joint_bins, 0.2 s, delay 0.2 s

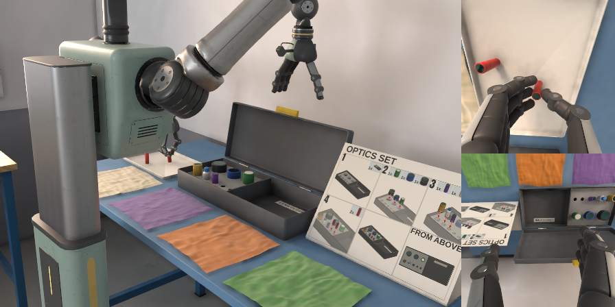R joints -32 146 52 100 -84 44 52, 502 -247 409, 0 0 -100, 0 100 0, 126, tips 0 -75 145, 23 74 147, 0 74 147, -23 74 147. L joints 101 57 -124 86 -65 7 -64, 534 437 50, 0 0 -100, 100 -5 0, 11, tips 0 14 144, 23 -11 145, 0 -15 147, -23 -12 145. Torso joints 788. Base. Camera -597 -1107 647, 66 69 -30, 73 -69 2

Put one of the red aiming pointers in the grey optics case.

128 128 128 128 128 128 128 255 128 128 128 128 128 128 128 128 128 128 128 128 135 130 130 131 120 129 128 0 128 128 128 128 128 128 128 128 128 128 128 128 128 128 128 128
